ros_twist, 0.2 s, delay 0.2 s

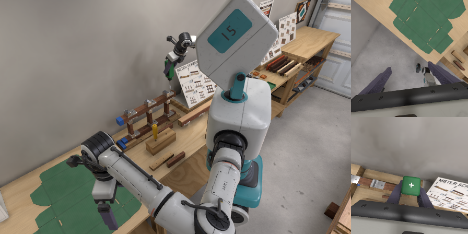R 496 -417 380, 46 -20 -86, -40 -92 0, 42. L 346 455 383, 0 0 -100, 33 -94 0, 128. Base. Camera 63 718 1020, 25 -72 -64, -95 -32 -1

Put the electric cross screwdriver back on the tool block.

right_twist: {linear: {x: -0.014, y: 0.042, z: 0.106}, angular: {x: 0.00, y: 0.00, z: 0.00}}
right_gripper: {position: 0.032}
left_twist: {linear: {x: 0.000, y: 0.000, z: 0.000}, angular: {x: 0.00, y: 0.00, z: 0.00}}
left_gripper: {position: 0.128}
cmd_vel: {linear: {x: 0.000, y: 0.000}, angular: {z: 0.00}}
